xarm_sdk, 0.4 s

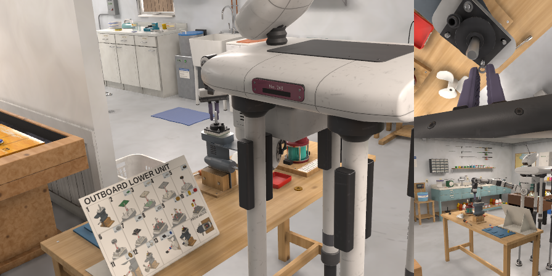R 788 -310 299, 0 0 -100, 52 85 0, 11. Base. Camera -610 892 858, 73 -60 -33, -65 -75 -7
arm.set_servo_cartesian([788.1, -310.2, 299.2, 179.8, 0.1, 148.4])
arm.set_gripper_position(87)
base.move(0.0, 0.0, 0.0)

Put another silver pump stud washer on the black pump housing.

arm.set_servo_cartesian([788.9, -308.9, 286.7, 179.9, 0.2, 148.3])
arm.set_gripper_position(67)
base.move(-0.1, -0.2, 0.0)
